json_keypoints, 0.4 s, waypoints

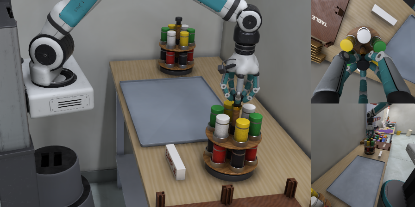R 582 -285 269, -1 0 -100, 56 83 0, 27, tips 0 -21 146, 20 -7 146, 13 17 147, -13 18 146, -21 -6 146. Base. Camera -131 -1327 873, 34 82 -46, 93 -37 3
{"arm": {"points": [583.1, -285.2, 389.4, 569.3, -304.8, 269.5, 595.7, -265.8, 269.4], "thumb": [0.0, -21.1, 146.3], "index": [20.1, -6.9, 146.1], "middle": [13.0, 17.3, 146.6], "ring": [-12.5, 18.1, 146.2], "little": [-20.8, -6.2, 145.9]}, "base": [0.0, 0.0, 0.000]}

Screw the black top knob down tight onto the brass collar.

{"arm": {"points": [583.4, -285.9, 389.6, 566.8, -288.1, 269.7, 598.6, -283.2, 269.5], "thumb": [0.0, 0.0, 134.4], "index": [-6.9, 3.1, 127.1], "middle": [-6.0, -7.9, 127.6], "ring": [4.5, -6.9, 127.2], "little": [6.2, 1.8, 127.9]}, "base": [-0.1, 0.1, 0.000]}
